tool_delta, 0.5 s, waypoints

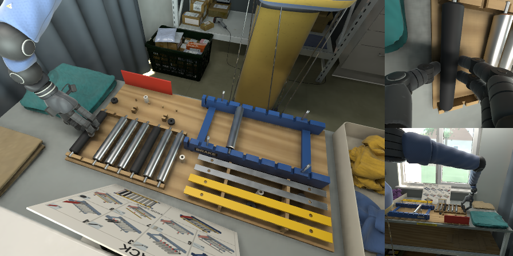R -401 613 439, 31 94 -11, 90 -33 -30, 27, tips 0 -25 176, 15 24 178, -15 24 178. Base. Camera 653, 0 81 59, 100 0 0

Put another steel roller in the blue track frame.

R500500499500500500505t500498500i500502500m500502500 B500500500
